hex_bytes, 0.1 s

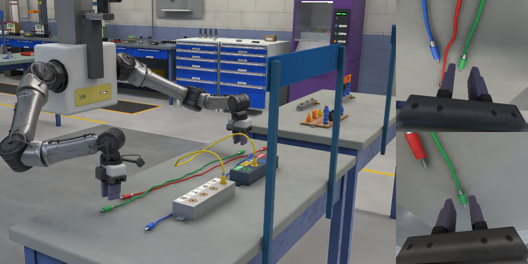R -272 585 1460, -4 100 -4, 68 0 -74, 26. L 190 578 2072, 7 100 6, -77 2 64, 26. Base. Camera 1460, 0 25 97, 100 -1 0

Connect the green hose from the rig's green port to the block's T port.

8088018008037D17FEB827F47FB8107FE80A80AB92800800800
